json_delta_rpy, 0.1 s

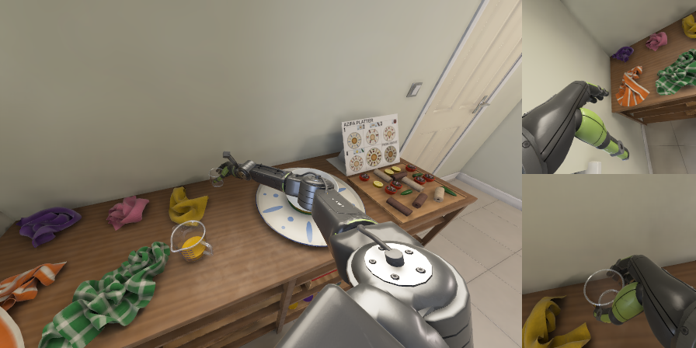R 737 -322 93, 50 59 -63, 77 -64 1, 62, tips 16 10 125, 21 87 125, 4 86 125, -13 80 121, -27 82 109. L 293 439 468, 0 0 -100, -100 0 0, 96, tips 15 12 123, 21 -106 124, 4 -106 125, -13 -107 122, -28 -104 102. Base. Head -40 37. Camera 90 -55 613, 61 -51 -61, -64 -77 0

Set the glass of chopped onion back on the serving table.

{"right": {"position": {"x": 2.0, "y": 1.6, "z": -9.1}, "grip": 0.49}}
